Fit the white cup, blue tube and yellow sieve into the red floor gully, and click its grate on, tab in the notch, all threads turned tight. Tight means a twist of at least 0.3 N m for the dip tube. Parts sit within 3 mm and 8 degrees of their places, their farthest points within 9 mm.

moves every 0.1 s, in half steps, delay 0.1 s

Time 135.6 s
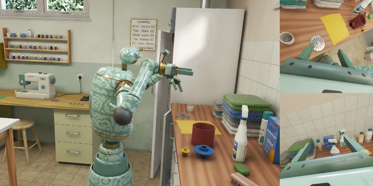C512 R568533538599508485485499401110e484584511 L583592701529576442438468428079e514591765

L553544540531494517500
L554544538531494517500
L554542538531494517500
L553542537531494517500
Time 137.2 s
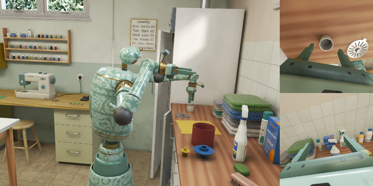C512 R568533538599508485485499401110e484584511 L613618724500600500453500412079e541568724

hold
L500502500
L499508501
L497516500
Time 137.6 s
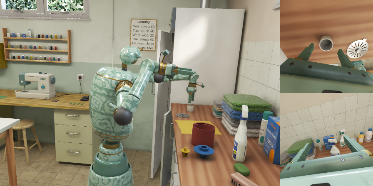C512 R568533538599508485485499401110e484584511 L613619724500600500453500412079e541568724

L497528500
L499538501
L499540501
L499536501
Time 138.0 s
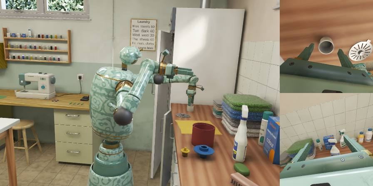C512 R568533538599508485485499401110e484584511 L613625724500600500453500412079e540572726

L497524500
L500512500
hold
L499502499
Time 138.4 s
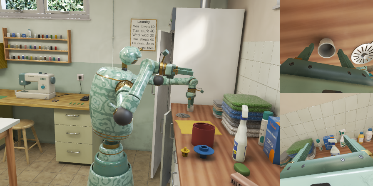C512 R568533538599508485485499401110e484584511 L613630724500600500453500412079e540575726

hold
L499500501500498500470
hold
hold
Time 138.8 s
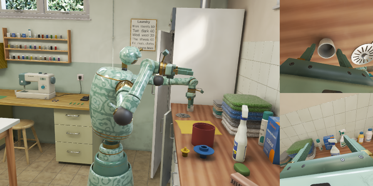C512 R568533538599508485485499401110e484584511 L613630724500600500453500412056e540575726

hold
hold
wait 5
L497486500
L497472500
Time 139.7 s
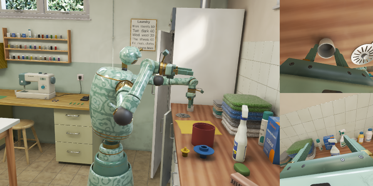C512 R568533538599508485485499401110e484584511 L613630724500600500453500412053e540575726

L490454508
L480440514
L463430526
L448428537e466478585
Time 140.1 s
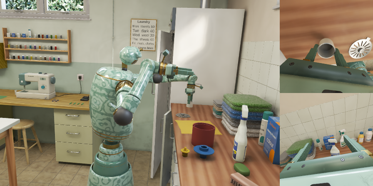C512 R568533538599508485485499401110e484584511 L610620726500600500453500412053e538571732

L439428544500502503500
L434430546
L434434543
L440440540
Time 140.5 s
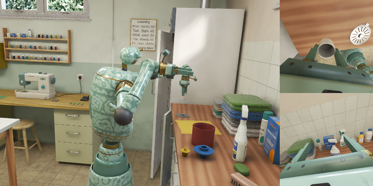C512 R568533538599508485485499401110e484584511 L598605735500600500453500412053e530565750

L455454532
L470470521500500500500
L486484509
hold
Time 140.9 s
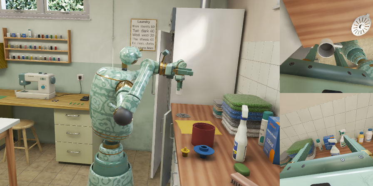C512 R568533538599508485485499401110e484584511 L589597741500600500453500412053e522560759

hold
L499500501
hold
hold
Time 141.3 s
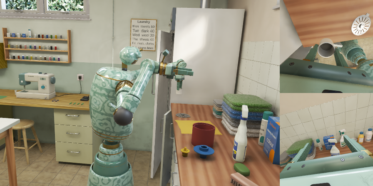C512 R568533538599508485485499401110e484584511 L589596741500600500453500412053e521560760

hold
B500496495
B499489485
B498481474
L500496492 B498473463
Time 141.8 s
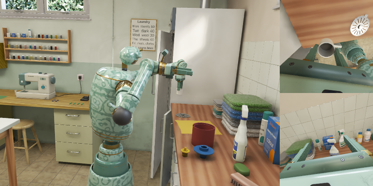C512 R567532535598508483483499401110e482584508 L591597738500600500451500413053e523560757

B497466454
B496460446
B495455439
B495451433
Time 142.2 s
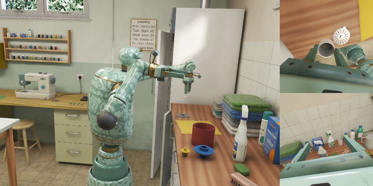C512 R552533507595508470470499404110e464584492 L603597705500600500440500420053e538560733

B494448429
B493446427
B493445427
B494446428
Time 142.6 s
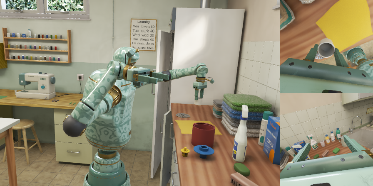C512 R521533467587508451451499413110e432584471 L612597650499600500425500434053e554560691

B494449430
B494452434
B495456440
B496462448
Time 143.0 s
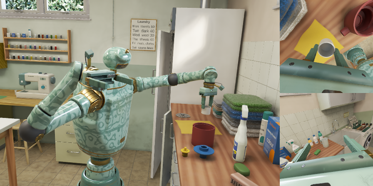C512 R483533435575508435434499425110e396584457 L609597595500600501413500451053e562560647

B497468456
B498475466
B499483477
B500491487
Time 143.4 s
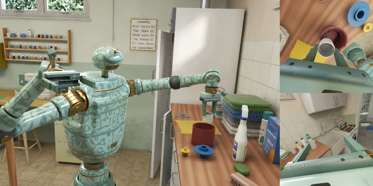C512 R454533419566508425425499434110e372584452 L601596560500600501407500463053e561560618

hold
hold
hold
hold
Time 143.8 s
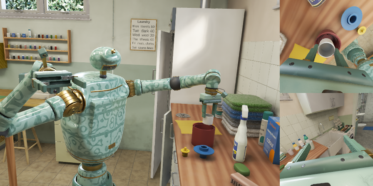C512 R450533417564508423423499436110e368584452 L600597555500600500406500465053e561560614

hold
L495500503
L489500509
L484498512
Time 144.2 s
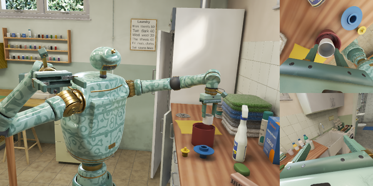C512 R450533417564508423423499436110e368584452 L599597555500600500406500465053e561560614

L482498511
L485500508
L489500506500502500500
L493498505
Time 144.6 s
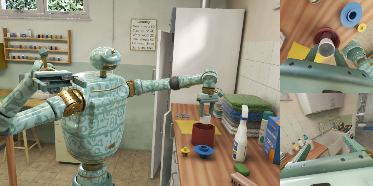C512 R450533417564508423423499436110e368584452 L596597557500600500406500465053e561561618

L495498503
hold
hold
hold
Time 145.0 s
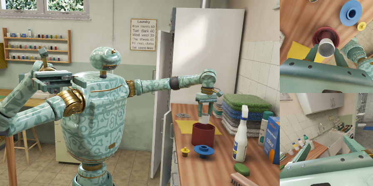C512 R450533417564508423423499436110e368584452 L595597558500600500406500466053e561561619

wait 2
L499508501499500499500
L500522500
L501540501496500499500
L503554500494500497500
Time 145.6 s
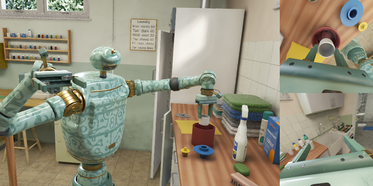C512 R450533417564508423423499436110e368584452 L595600558501600499406500466053e561563620

L503566500494500497500
L501570499494500497500
L500570500
L500566503
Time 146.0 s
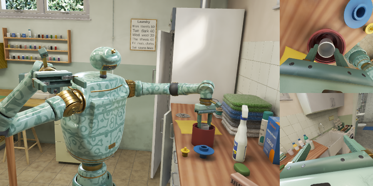C512 R450533417564508423423499436110e368584452 L596614557502600495406500466053e561572623

L501556501
L500542500
L499530499
L499520501
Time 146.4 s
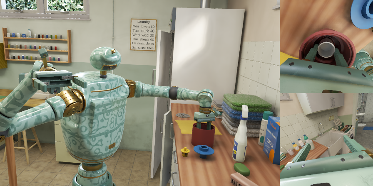C512 R450533417564508423423499436110e368584452 L596625557502600495406500466053e561578624

L499512501
L500506500
L500504500
L499502501501498499500
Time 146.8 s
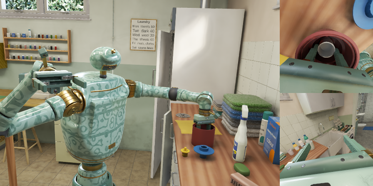C512 R450533417564508423423499436110e368584452 L596628557502600495406500466053e560580624

hold
L500502503500500500500
hold
hold
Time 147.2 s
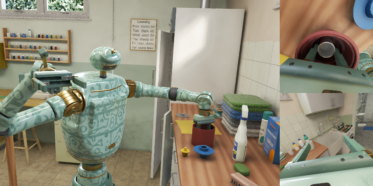C512 R450533417564508423423499436110e368584452 L596628557503600495406501466053e560580624

L500502500500500500510
L500502500500500500506
hold
hold
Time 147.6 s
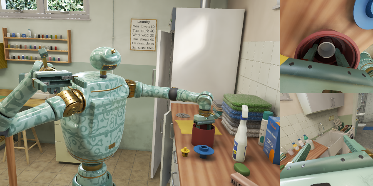C512 R450533417564508423423499436110e368584452 L596628557502600495406501466059e560580624

L499496501
L499486501
L499472501
L499452501
